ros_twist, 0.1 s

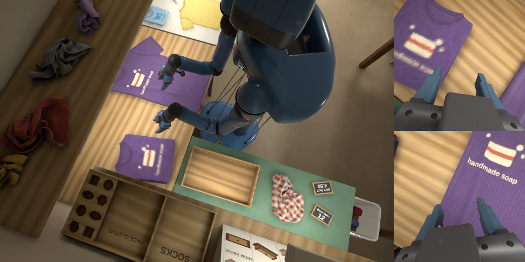R 478 -133 175, 46 8 -89, 17 -99 0, 65. L 520 145 196, 56 5 -83, 9 -100 0, 65. Base. Camera 331 532 1398, -3 -27 -96, -99 11 0

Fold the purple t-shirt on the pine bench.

right_twist: {linear: {x: 0.000, y: 0.000, z: 0.000}, angular: {x: 0.00, y: 0.00, z: 0.00}}
right_gripper: {position: 0.065}
left_twist: {linear: {x: 0.000, y: 0.000, z: 0.000}, angular: {x: 0.00, y: 0.00, z: 0.00}}
left_gripper: {position: 0.065}
cmd_vel: {linear: {x: 0.015, y: 0.008}, angular: {z: -0.59}}
